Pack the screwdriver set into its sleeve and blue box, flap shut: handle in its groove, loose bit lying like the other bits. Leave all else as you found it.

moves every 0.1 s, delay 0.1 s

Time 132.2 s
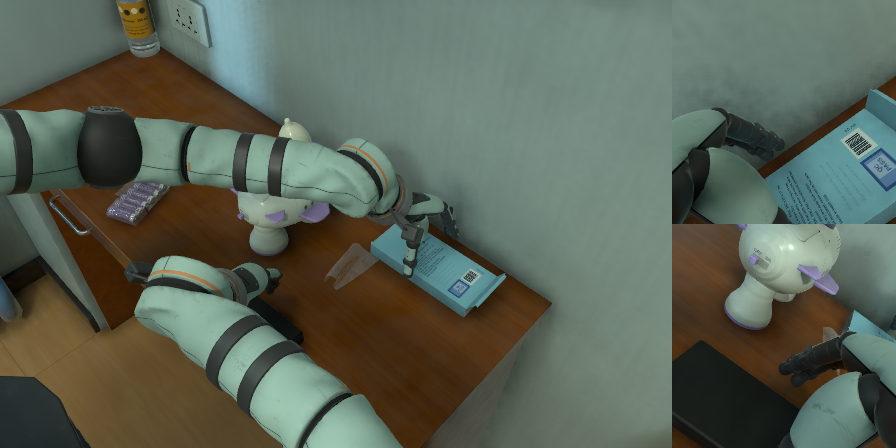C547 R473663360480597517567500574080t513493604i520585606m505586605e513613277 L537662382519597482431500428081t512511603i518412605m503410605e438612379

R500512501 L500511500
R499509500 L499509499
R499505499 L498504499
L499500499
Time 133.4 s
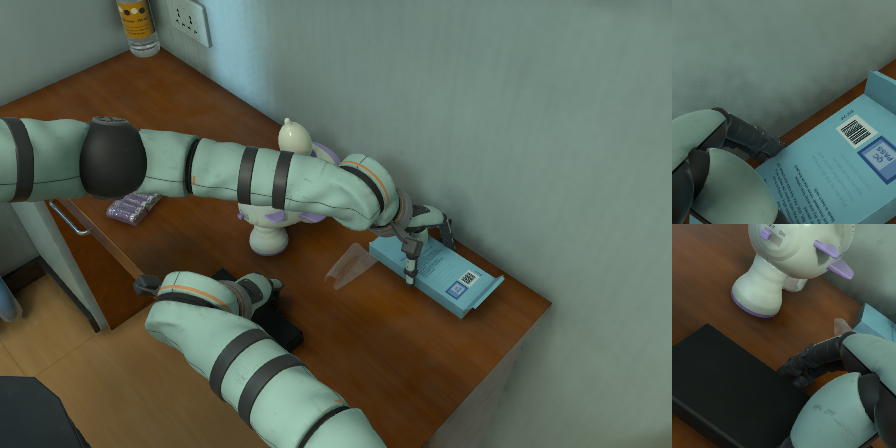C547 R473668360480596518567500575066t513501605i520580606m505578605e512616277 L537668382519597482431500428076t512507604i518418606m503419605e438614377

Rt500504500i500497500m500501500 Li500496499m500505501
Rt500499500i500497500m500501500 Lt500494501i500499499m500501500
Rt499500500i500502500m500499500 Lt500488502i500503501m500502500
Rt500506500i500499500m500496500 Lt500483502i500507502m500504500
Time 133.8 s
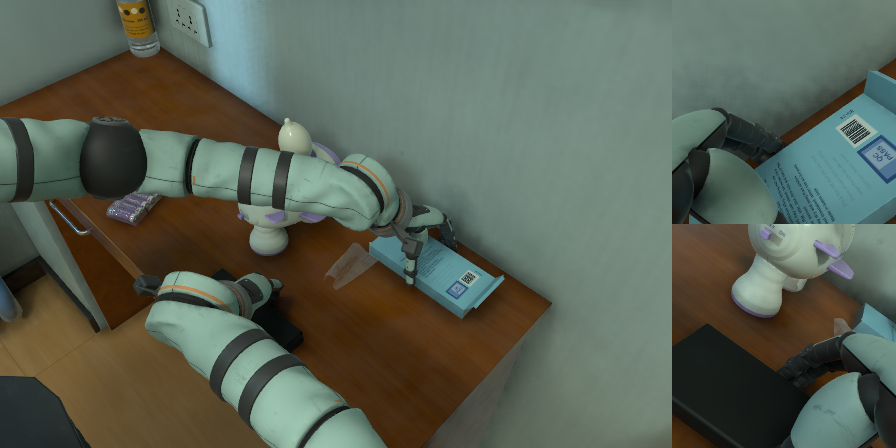C547 R473669360480596518567500575064t513502605i520577606m505578605e512616277 L537668382519597482431500428075t513506604i518415606m503421605e438614377

Rt500512500i500497500m500494500 Li500507502m500506500
Rt501516500i500494501m500492500 Lm500509500
Rt501514500 Li500506501
Rt501514499i500494500m500491499
hold
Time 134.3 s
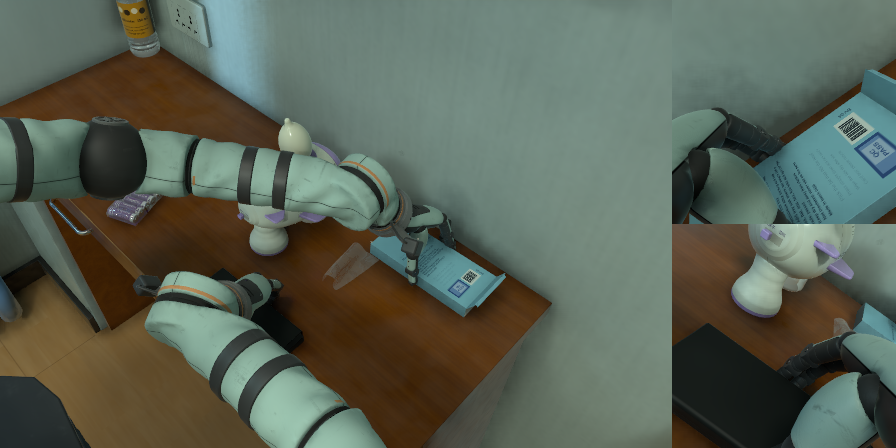C547 R473668360480596518567500575061t513504605i520578606m505577606e512616277 L537668382519597482431500428070t513502605i518418606m503421605e438614377

hold
hold
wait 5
L498498498
hold
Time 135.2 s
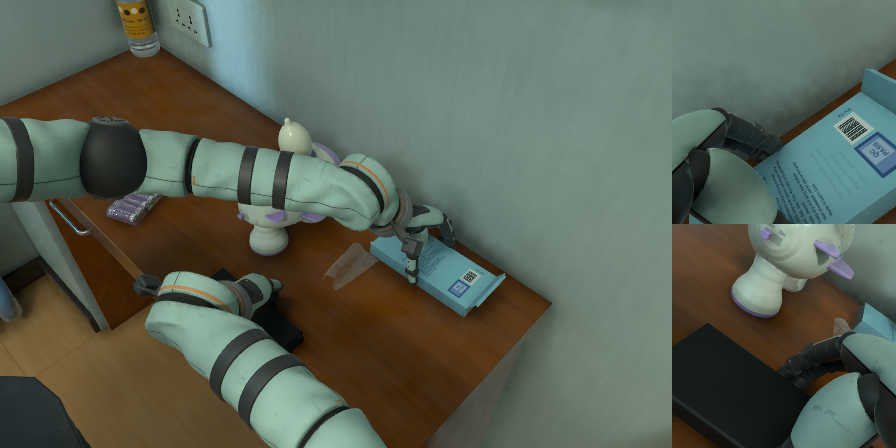C547 R473669360480596518567500575060t513504604i520577605m506577605e512616277 L537668382519597482431500428069t513502605i518419607m503421605e438614377

L499498499
hold
R500494500e501494502 L499497499
R500488500e503491503 L499495499
R502478497e507488501 L500492498
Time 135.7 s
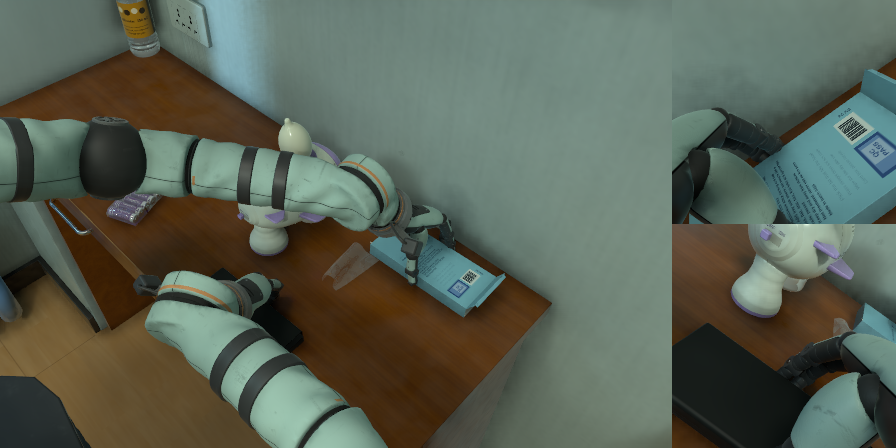C547 R473668361480596518567500575060t513504604i520577605m506576605e512615277 L537668382519597482431500428069t513502605i518419607m503421605e438614377

R507467494e513483497 L500490498t498488501m501508500
R517468489500498500500 L500489498
R531479481500496500500 L500489498
R541489475500496500500 L500488497
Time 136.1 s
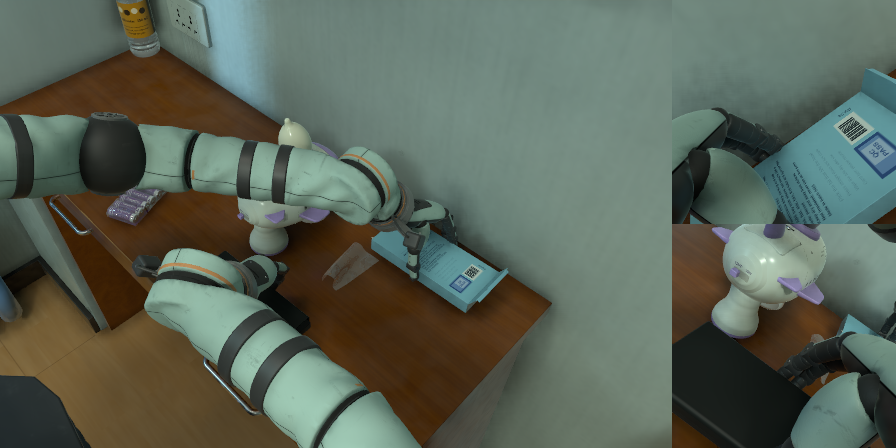C547 R477657358480596518566500575060t513504604i520577605m506576605e517609275 L537664382519597482431500428069t512501605i518419607m503420605e438613377

R544495473500496500500 L500488497
R544497473500495500500e519483458 L500488498
R544497474500495500500e516481459 L500488498t501488501
R544497474500496500500e512482461 L500488498
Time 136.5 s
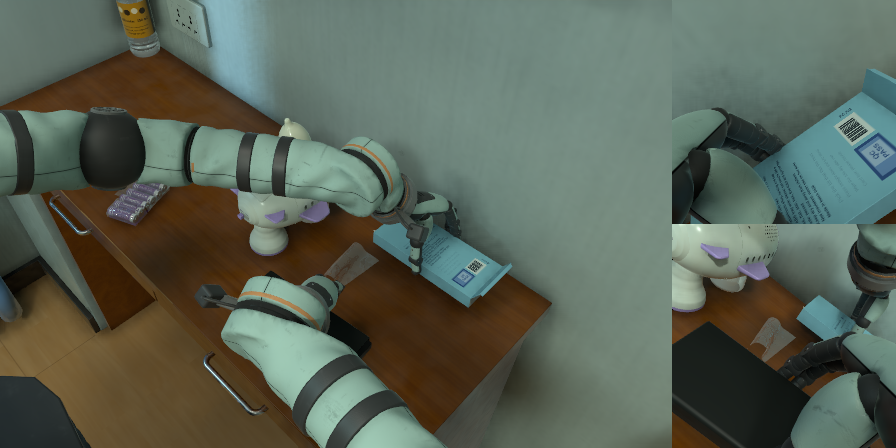C547 R496654347479596517560499580060t513504604i520577605m506576605e527602256 L538660381519597482431500428069t511501605i518419607m504420605e439611378

R544498474499496500500 L500489499
R542497475499496500500 L500488499e503492501
R539497477500496500500 L499489499
R531498481500497500500 L499490499
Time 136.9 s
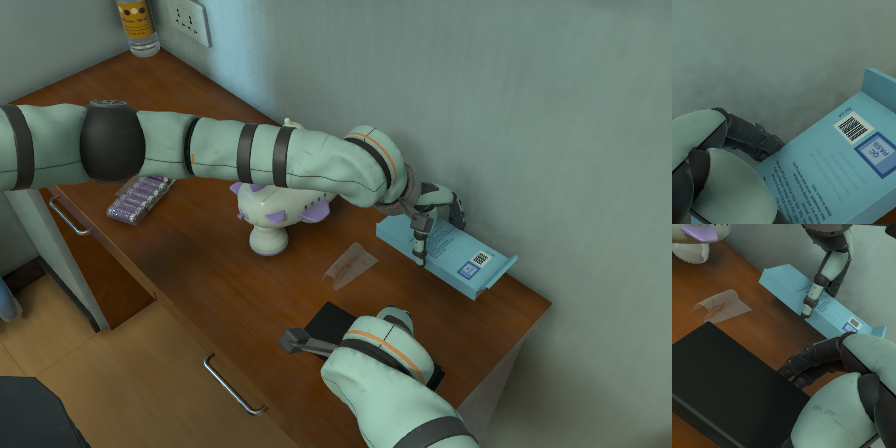C547 R515654335478596515555500584060t513504604i520577605m506576605e531594239 L539656380519597482431500428069t512501605i518419607m504420605e439609379

R521498487500498500500 L499492498
R512498493 L499494499
hold
hold
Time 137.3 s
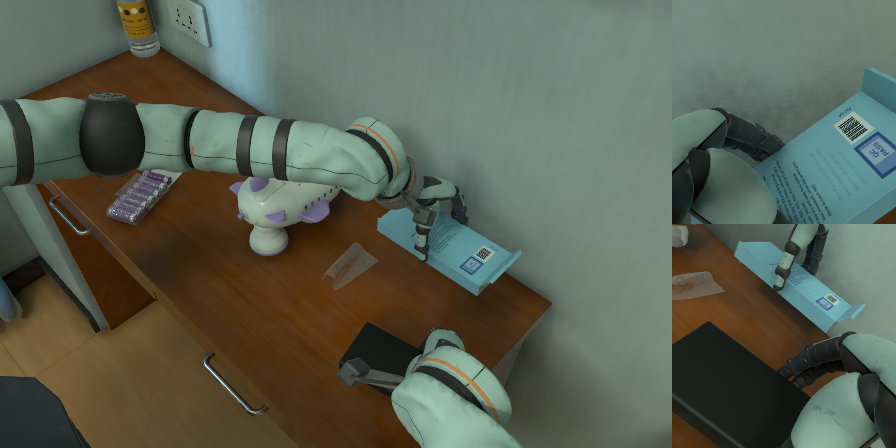C547 R526654329477596514552500585060t513504604i520577605m506576605e532590232 L539653380519597482431500428069t512501605i518419607m504420605e439607380

hold
hold
hold
L498498500
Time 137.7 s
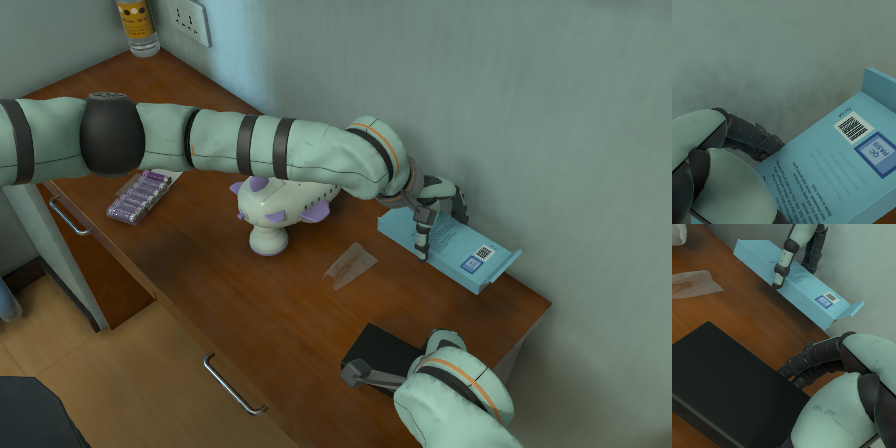C547 R526654329477596514552500585060t513504604i520577605m506576605e532590232 L539653380519597482431500428069t512501605i518419607m504420605e439607380

R498497501
hold
hold
L498498500
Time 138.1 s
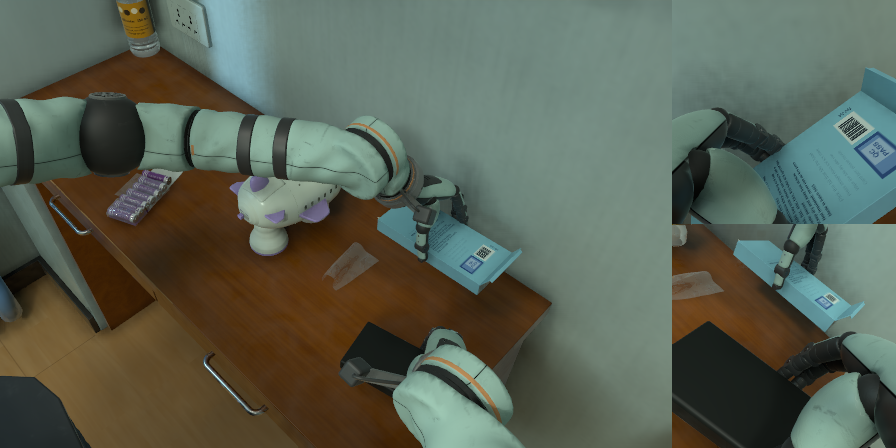C547 R526654329477596514552500585060t513504604i520577605m506576605e532590232 L539653380519597482431500428069t512501605i518419607m504420605e439607380

R499499499 L497498499
R499501499 L492498496t501488501i499504501
R498504500 L485498492500499500500
R498510500 L474497487500497500500
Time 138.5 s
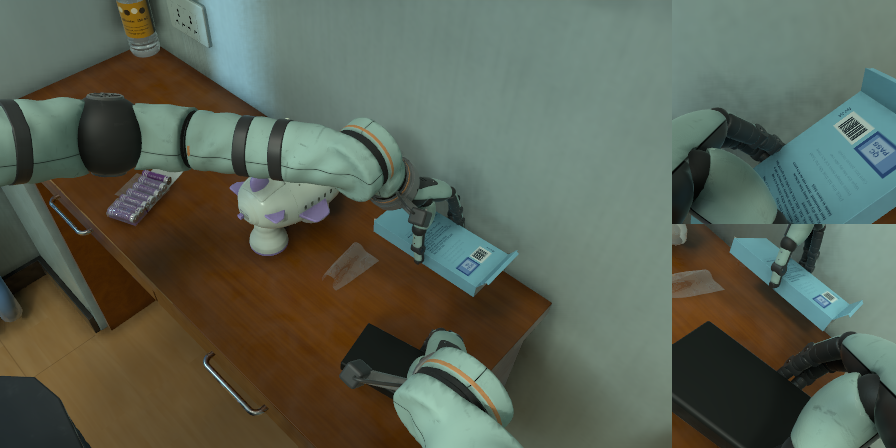C547 R526654329477596514552500585060t513504604i520577605m506576605e532590232 L538653379519597482431500428069t512501605i518419607m504420605e438608380

R498515500 L463497481500496500500
R497518501 L457497478500496500500e474514514
R497519501 L454497476500495500500e474513512
R494515502 L452498476499495501500e475514508
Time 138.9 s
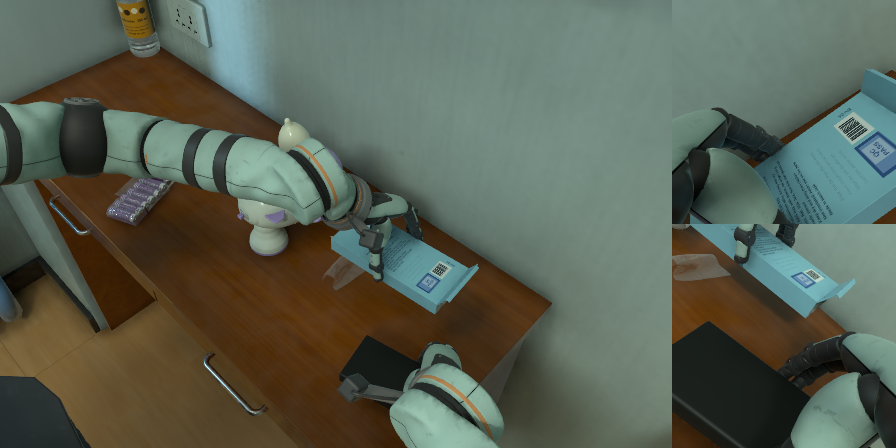C547 R526662329477596514552500585060t513504604i520577605m506576605e531595233 L521652371521596484436501424070t513502605i517418606m504421605e428614387

R492510504 L452499478499495501500e475514506
R491505505 L451500481500495501500
R492502504 L449501483500495501500
R493500503 L450503484499495501500
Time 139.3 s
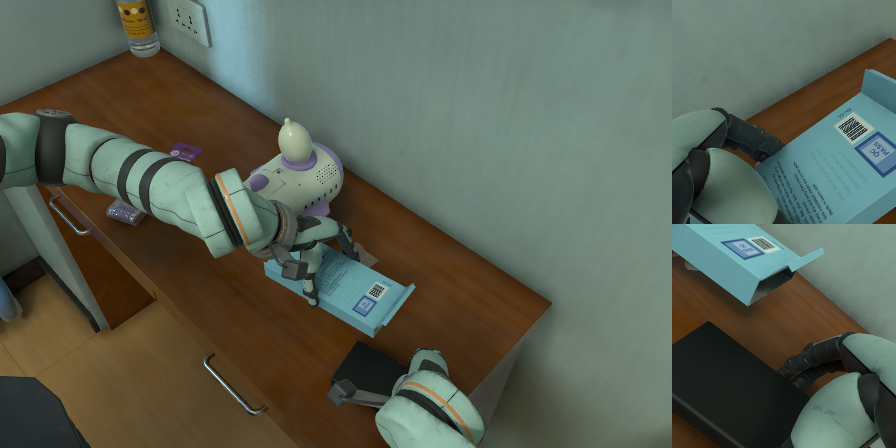C547 R523667331477596514552500585060t513504604i520577605m506576605e530600235 L500652362522596485442501419070t513502605i517418606m504421605e415621390

R493499502 L454507486500496501500e474513501
R494498502 L465515490500497501500e478510499
R495498502 L477522494500498501500e483510497
R495499502 L488524496t499489501i500505501e489508497
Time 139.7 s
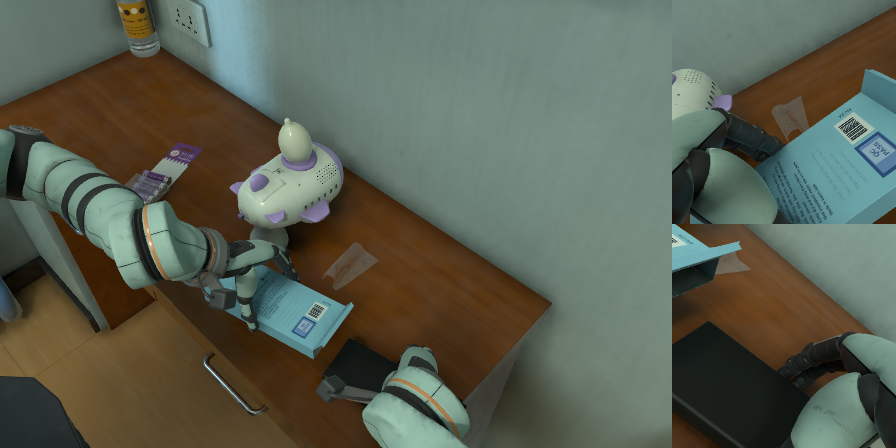C547 R520668332477596514552500585060t513504604i520577605m506576605e529601236 L482657357523596486446501416070t513502605i517418606m504421605e403627390

R495499503 L495522498500499501500e494505497
R496498502 L498517500
R496498501 L499513500
L499507499
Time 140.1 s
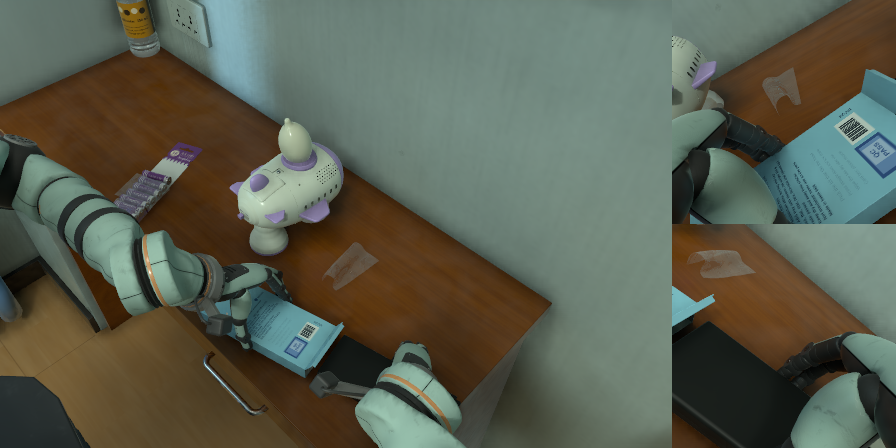C547 R519668334477596514552500585060t513504604i520577605m506576605e529602238 L480667357522597487447500415069t513502605i517419607m504421605e399630389

hold
hold
L499499500
hold
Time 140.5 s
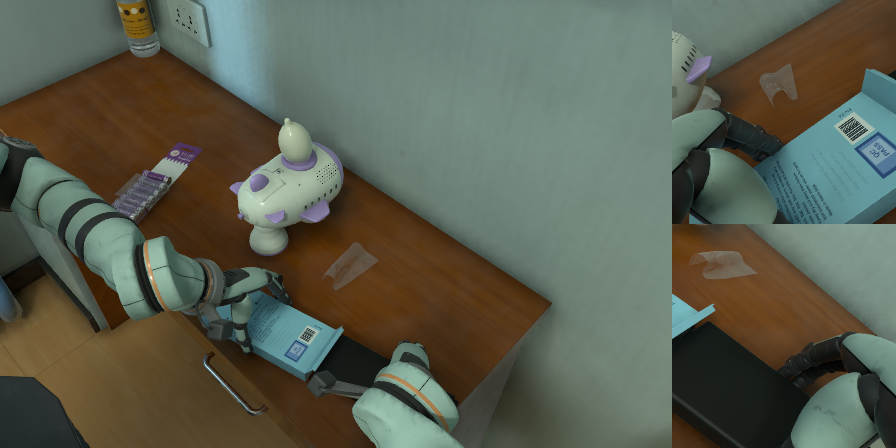C547 R518668334477596514552500585060t513504604i520577605m506576605e529603238 L480668357522597487447501415070t513502605i518419607m504421605e399630389

hold
R500498499
hold
hold
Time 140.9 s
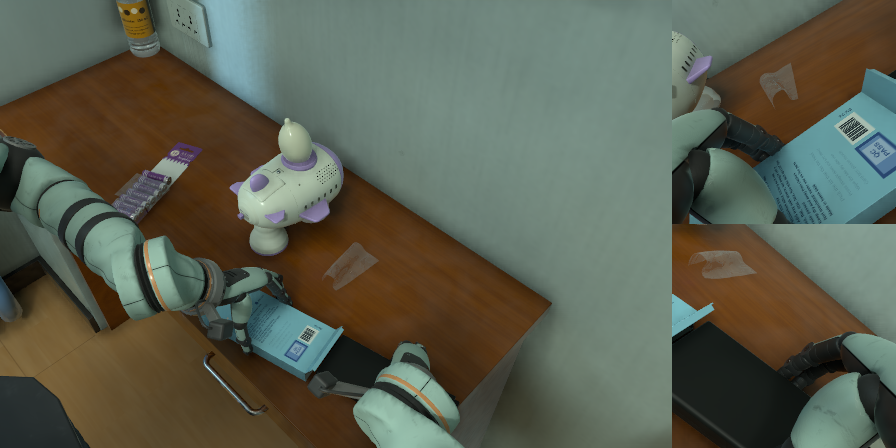C547 R519668334477596514552500585060t513504604i520577605m506576605e529603238 L480668357522597487447500415070t513502605i518419607m504421605e399630389

hold
R498498500
R497498500500499499500
R496498500
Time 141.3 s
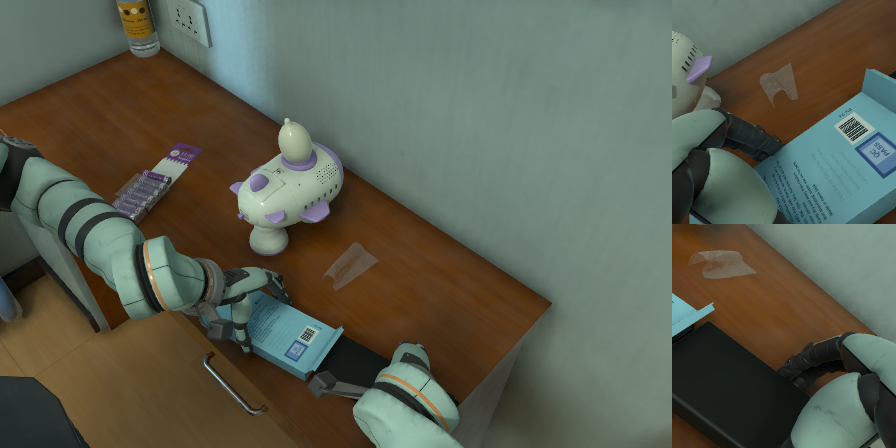C547 R518668334477596514552500585060t513504604i520577605m506576605e529603238 L480668357522597487447500415070t513502605i518419607m504421605e399630389

R496499500500499499500
R496499500
R496498500500500499500
R496498501
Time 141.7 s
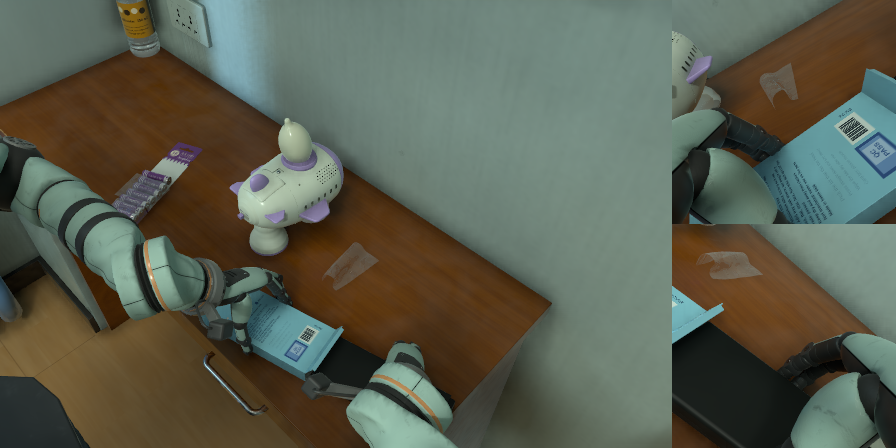C547 R517668334478597514551499586060t513504604i520577605m506576605e529603238 L480668357522597487447500415070t513502605i518419607m504421605e399630389

R495498502
R495498503
R494498503
R495498502
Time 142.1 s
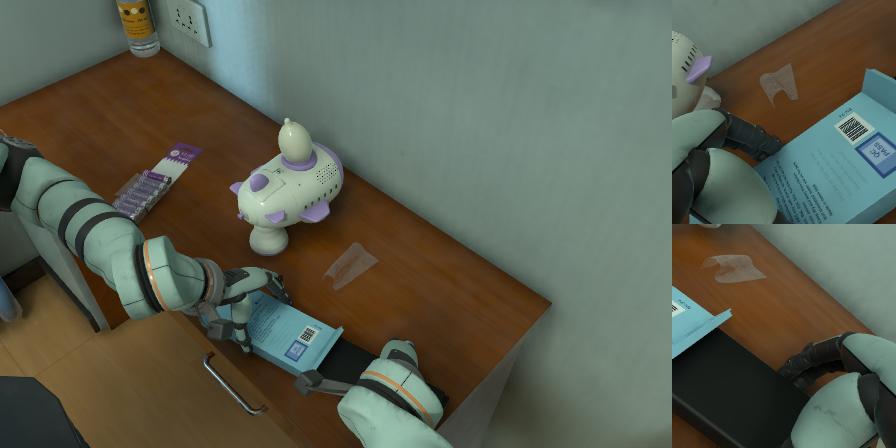C547 R515668335479597514551499586060t513504604i520577605m506576605e529604239 L480668357522597487447500415070t513502605i518419607m504421605e399630389

R495498502
R495498502
R495498501
R496498501
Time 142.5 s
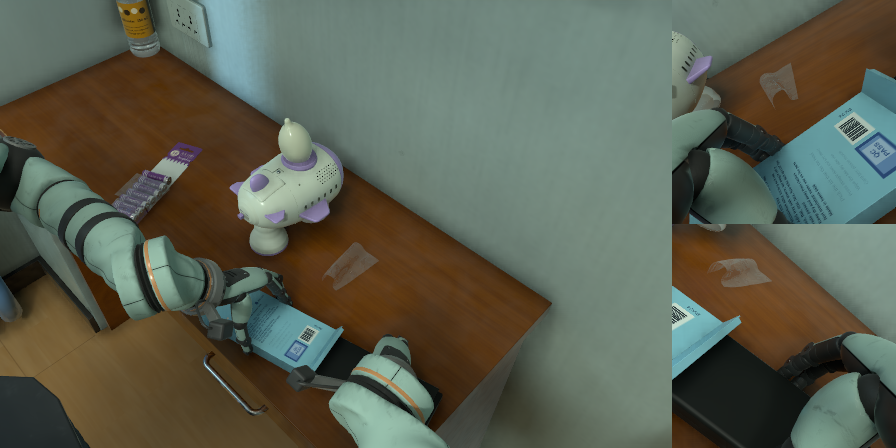C547 R514668336479597514551499586060t513504604i520577605m506576605e528605240 L480668357522597487447500415070t513502605i518419607m504421605e399630389

hold
hold
hold
R494497503
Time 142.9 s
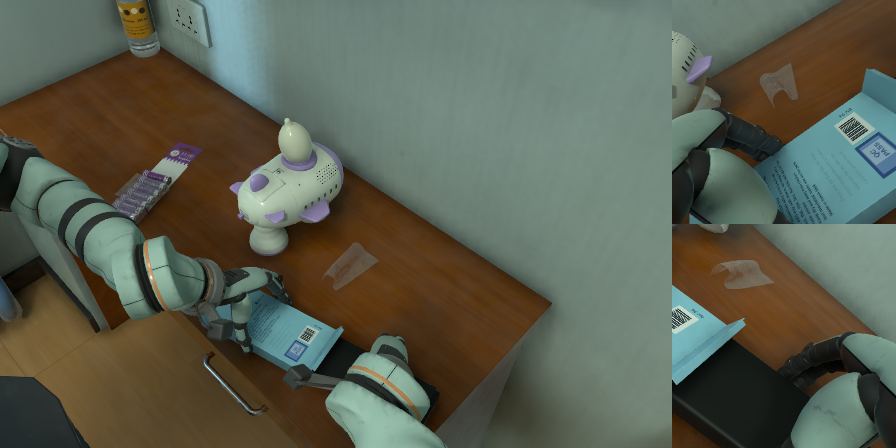C547 R513668336479597514551499586060t513504604i520577605m506576605e528605241 L480668357522597487447501415070t513502605i518419607m504421605e399630389

R488497506
R484498508499500499500e498503514
R483498509e498503516
R484497509
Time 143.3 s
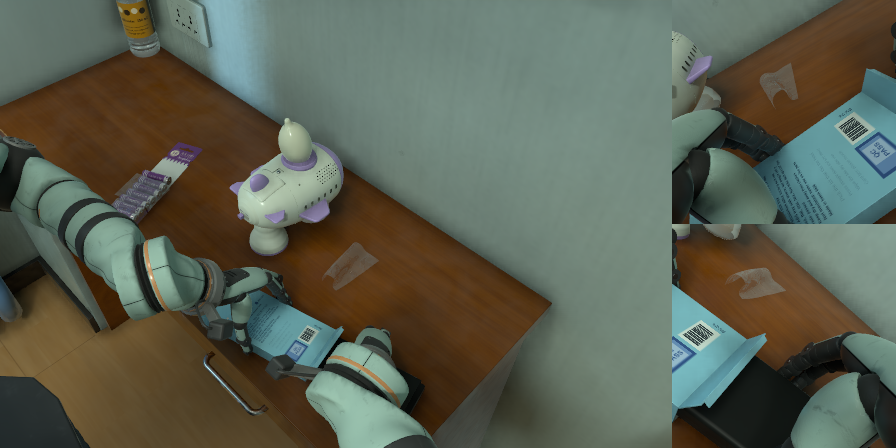C547 R509668339479597513551499586060t513504604i520577605m506576605e527607244 L480668357522597487447501415070t513502605i518419607m504421605e399630389

R486498507t500511500i499496500m500494499
R492498504500501500500t500504500i500499500m500498500
Rt500499500i500501500m500501500 Lt498489501i501504501m499508500
Rt500499500i500501500m500501500
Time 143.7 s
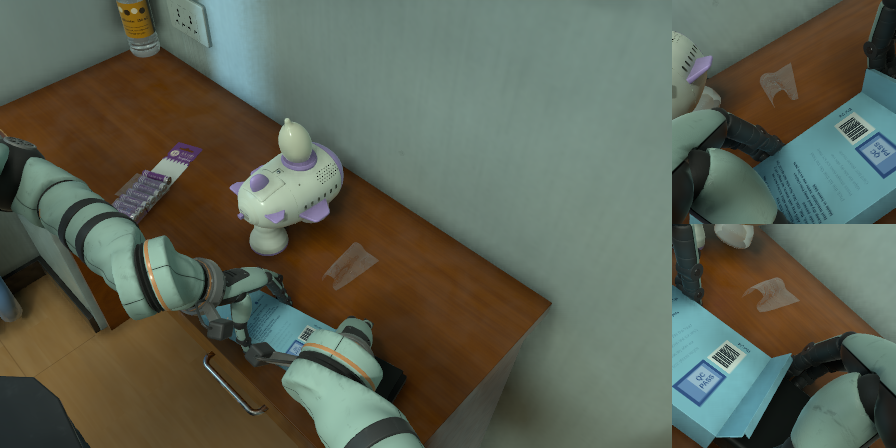C547 R503668342480597513552500586062t513503604i520578605m506577605e526609248 L480668357522597487447500415070t513502605i518419607m504421605e399630389

Rt500498500i500502500m500502500
Rt500498500i500503500m500502500
Rt500493500i500506500m500505500
Rt500491500m500507500
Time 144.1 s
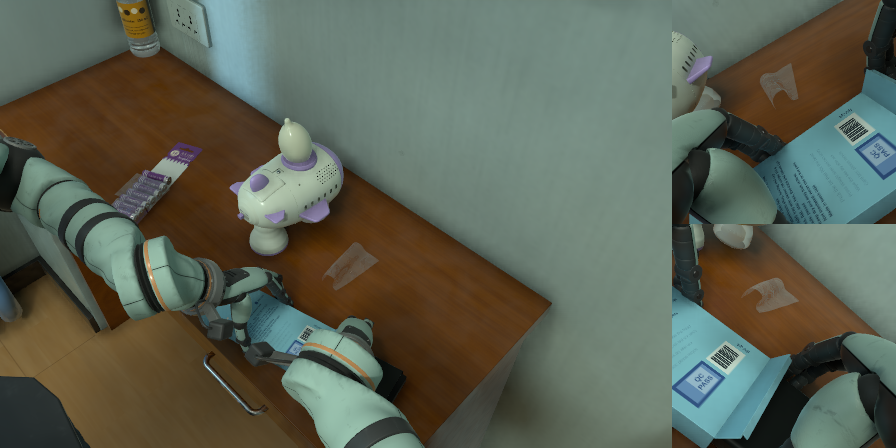C547 R503668342480597513552499586067t513501604i520580605m506579605e526609248 L480668357522597487447501415070t512502605i519418607m503421605e399630389

Rt500493500i500504500
hold
R500498499
R505498495502500499500
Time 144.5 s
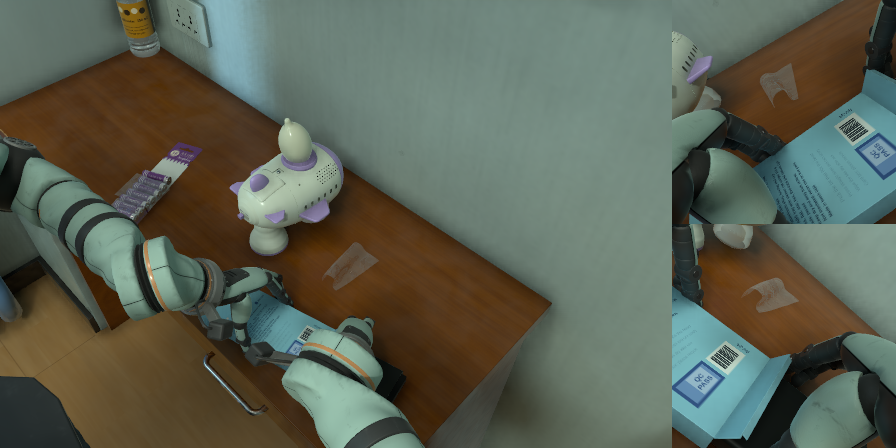C547 R504668342480597513552499586081t513492604i520586605m506586605e526609248 L480668357523597487447501415070t512502605i519418607m503421605e399630389

R513498490505501499500
R523497483509503500500
R531496477513504500500 Lt500489501i499505501
R536496475515505500500
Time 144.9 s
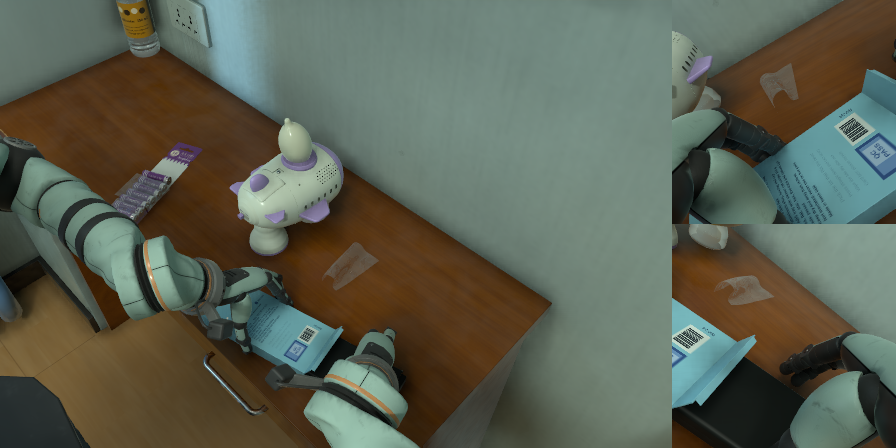C547 R510667338481596521553493584081t513492604i520586605m506586605e527609240 L480668357523597487447501415070t512502605i519418607m503421606e399630389

R536496477514505500500
R531498491512503502500
R526499508509502504500e500500502
R518499518507501506500
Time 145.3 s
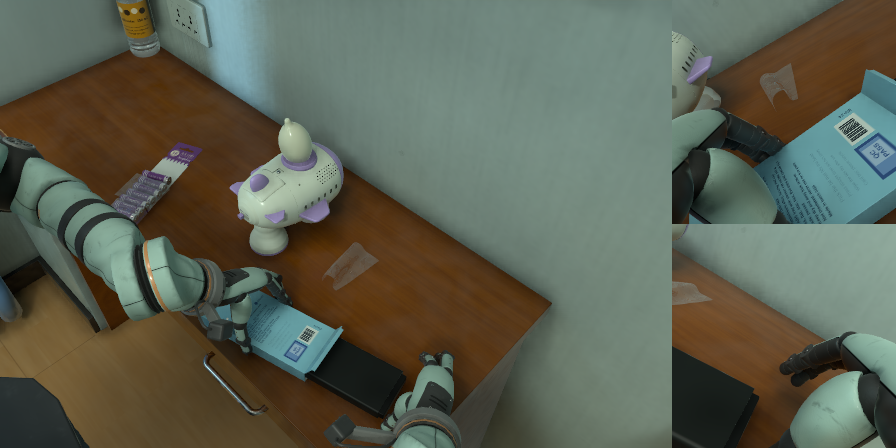C547 R526666331481589542559476577081t513492604i520586605m506586605e525611224 L480668357522597487447501415070t512502605i518419607m503421606e399630389

R509499521505501507500
R497499517504501506500
R488499512504500506500
R483499510504500506500
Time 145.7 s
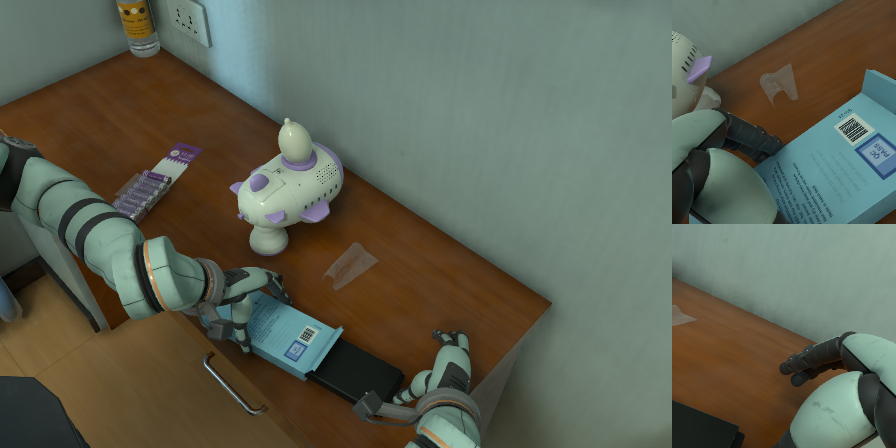C547 R528666339473583549562477575081t513492604i520586605m506586605e525611230 L480668357522597487447501415070t512502605i518419607m503421606e399630389

R482500509503500505500
R482500510503500505500t500501500
R482499510504500505500
R483500509504500505500
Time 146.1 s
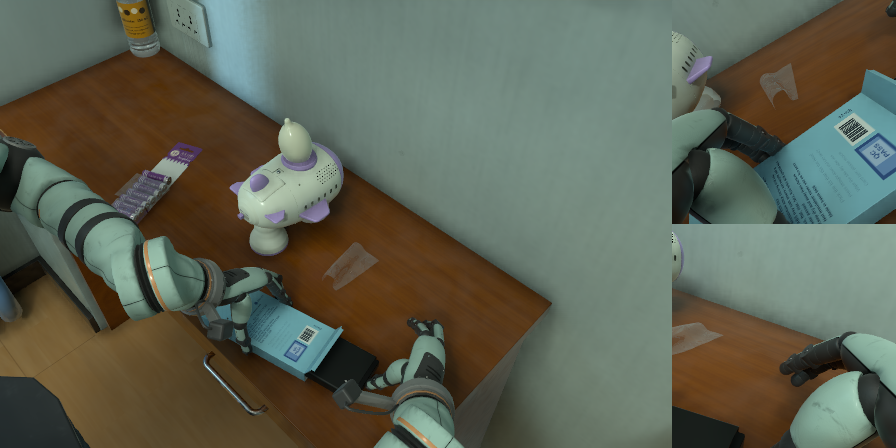C547 R521667344466578553564478574080t513493604i520586605m506586605e523617233 L480668357522597487447501415070t512502605i518419607m503421606e399630389

R482500509503500506500
R482500510503501506500
R483499510503500505500
R485499508503500504500
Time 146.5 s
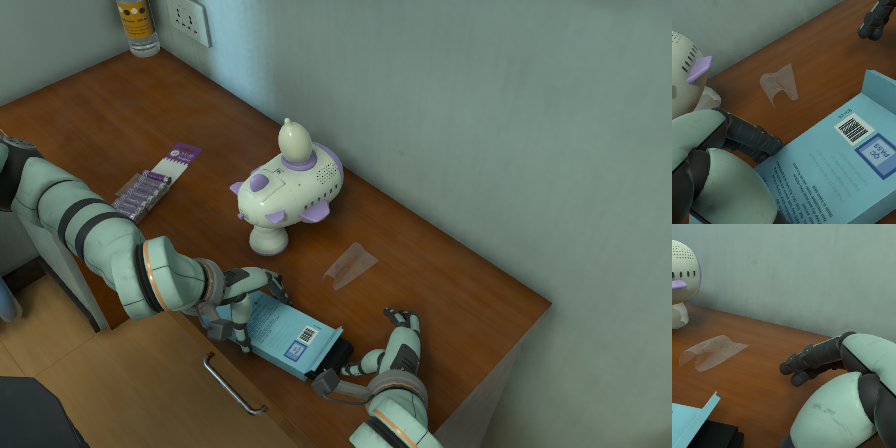C547 R513667349459572557566480573080t512493604i520586605m506586605e519623235 L480668357522597487447501415070t512502605i518419607m503421606e399630389

R488499506
R491498505
R492499504t501499500
R493499503
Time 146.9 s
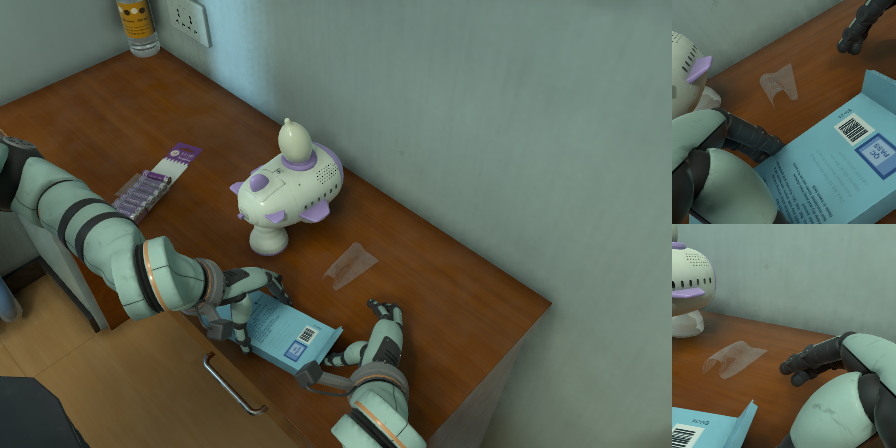C547 R509667351457569558566480572080t512493604i520586605m506586605e516627237 L480668357522597487447501415070t512502605i518419607m503421606e399630389

R494498502
R496498501
hold
hold
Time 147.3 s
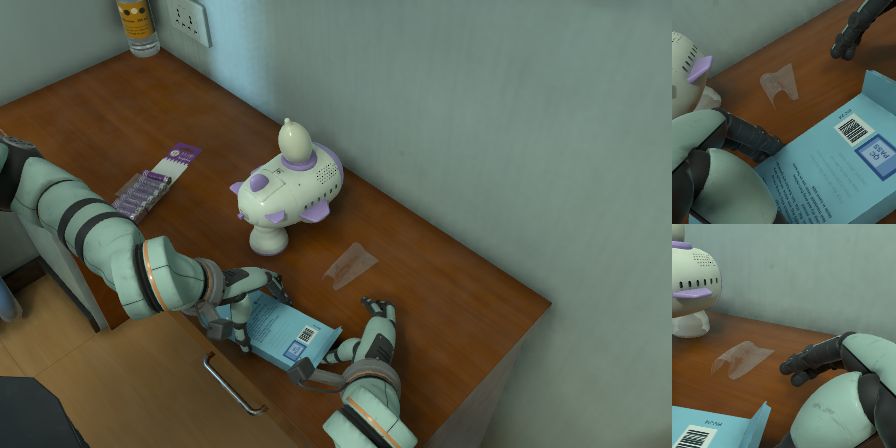C547 R507667352457569558566480572081t511493604i520586605m506586605e515628238 L480668357522597487447501415070t512502605i518419607m503421606e399630389

R502497498499500498500t502501500 L499498499
R506496496497500496500 L500497499
R509494494496500494500t501500500 L500496499
R510492493496500492500e510486499 L499495500
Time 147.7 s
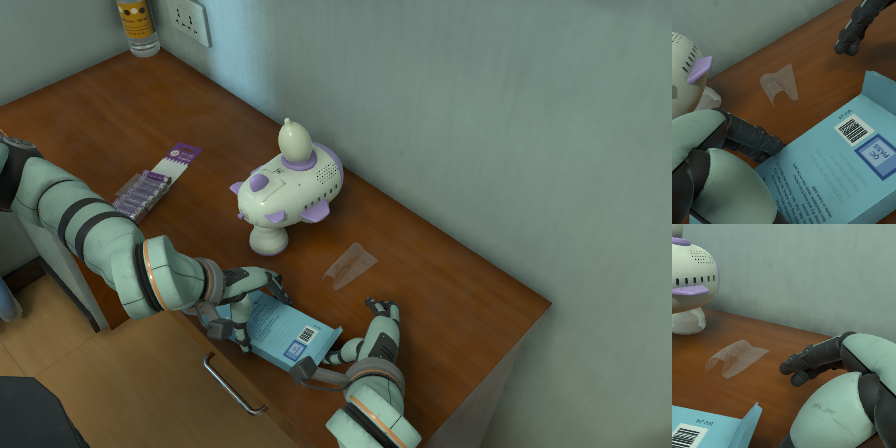C547 R509666351460573556565480573080t513494604i520586605m506586605e517627238 L480668357522597487447500415070t512502605i518419607m503421606e399630389

R506487495495500491500e510485502 L499494500
R501482498495500491500t499500500e510485505 L499495499
R498479500495500491500 L499496499
R497478501494500491500 Li499505501m502508500
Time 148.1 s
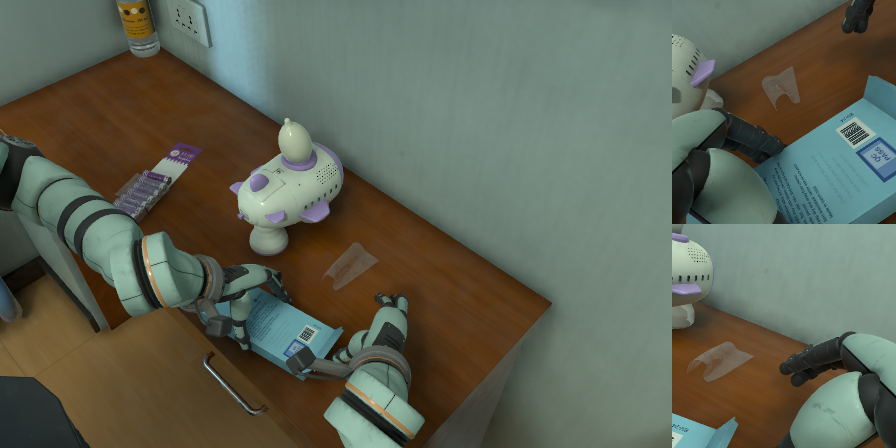C547 R511661350471581550563477574081t513493604i520586605m506586605e521621237 L480666357522597487447500415070t512502605i518419607m502421606e399630389

R493479503495500491500
R489482505496500493500
R486490508497500496500
R485498509
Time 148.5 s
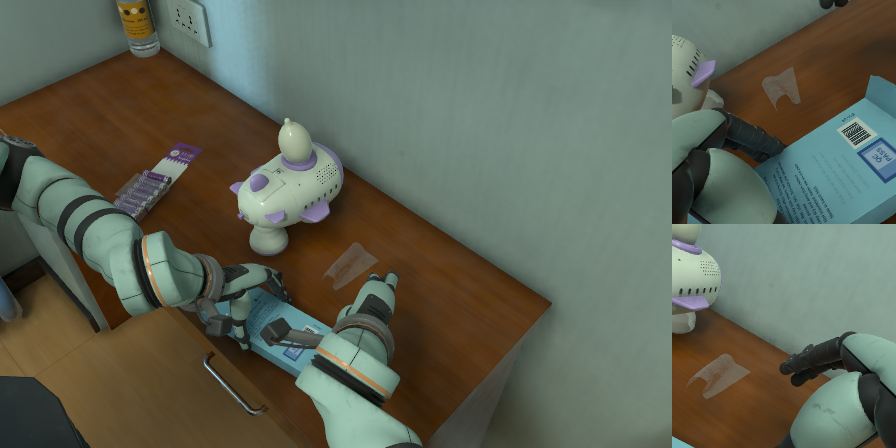C547 R509653351480588544560475576080t512493604i520586605m506586605e523616242 L480666357522597487447500415070t512502605i517419607m504421606e399630389

R491505504 Lt502488501m500507499
R500509499
R504509496
R505507495
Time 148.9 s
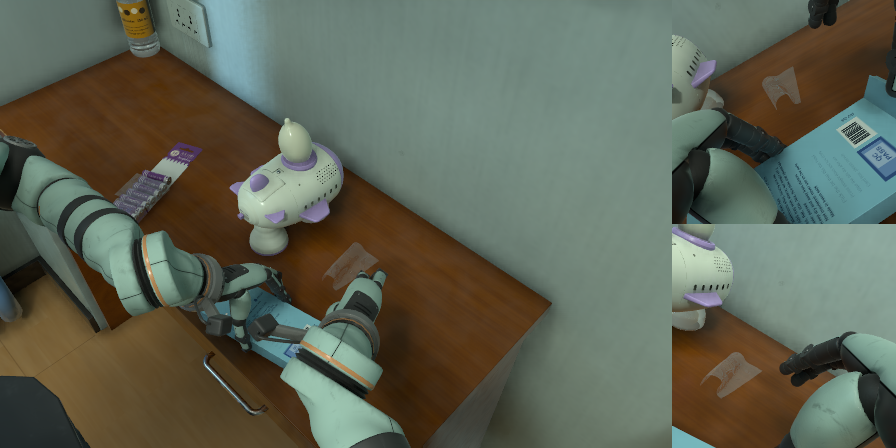C547 R506656353481588544560475576080t512493604i520586605m506586605e522619245 L480666357522597486447500415070t513502605i517419607m503421606e399630389

R506507495
R504508497
R502509498
R499509499 Lt499488501i500504501
